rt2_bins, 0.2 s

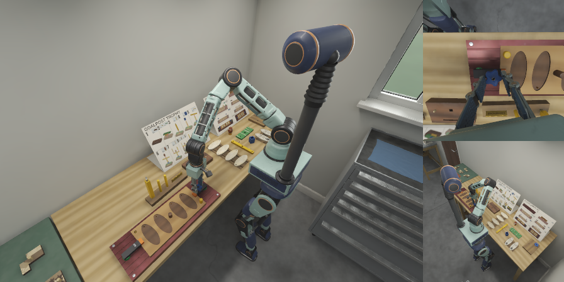R 258 388 84, 2 0 -100, -26 97 -1, 42. Base. Camera -223 813 942, 51 -56 -65, -74 -67 0

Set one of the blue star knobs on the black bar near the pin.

0 128 128 125 128 128 128 195 128 128 128
